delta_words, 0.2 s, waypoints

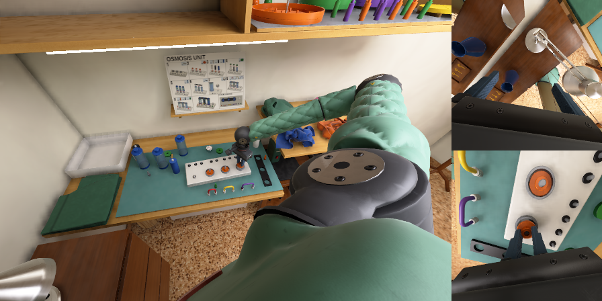R 87 752 618, 0 100 1, -68 -1 73, 20. L -643 323 -113, 0 100 0, 73 0 68, 110. Base. Head -43 46. Camera 837, 0 73 69, 100 0 0

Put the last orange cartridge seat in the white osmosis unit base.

R down 18 near 1 tipaway 0 close 6 L right 1 tipaway 0 B500500500 E505498
